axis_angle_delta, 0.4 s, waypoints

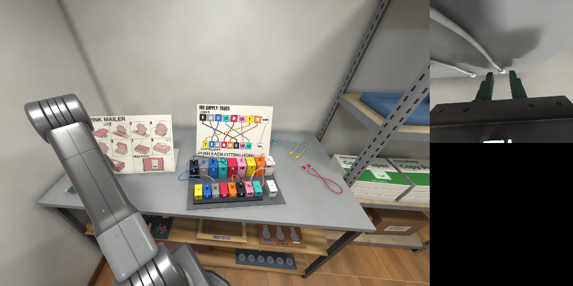R 696 180 26, 44 69 -57, -84 54 0, 28. Base. Head -38 39. Camera -99 -52 681, 62 -48 -62, -61 -79 0

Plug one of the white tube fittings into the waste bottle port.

position: 0.8 1.5 -1.2; rotation: 0.71 -0.69 -0.14 0.2
base: 0.0 0.0 0.0
